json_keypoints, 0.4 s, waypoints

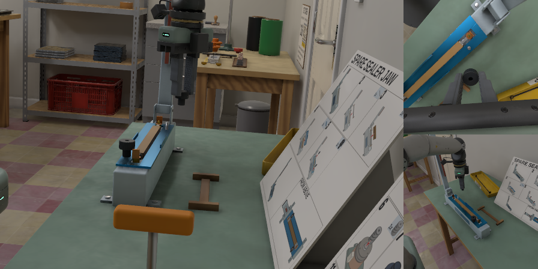R 505 132 155, 0 0 -100, 60 80 0, 26. Base. Camera 624 -1091 360, -6 97 -23, 99 8 7
{"arm": {"points": [505.4, 132.5, 274.9, 491.3, 114.1, 155.0, 518.6, 150.5, 154.8]}, "base": [0.0, 0.0, 0.000]}

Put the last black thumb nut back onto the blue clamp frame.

{"arm": {"points": [478.5, 153.4, 269.5, 476.0, 143.1, 149.6, 479.3, 162.9, 149.5]}, "base": [-0.1, 0.0, 0.000]}
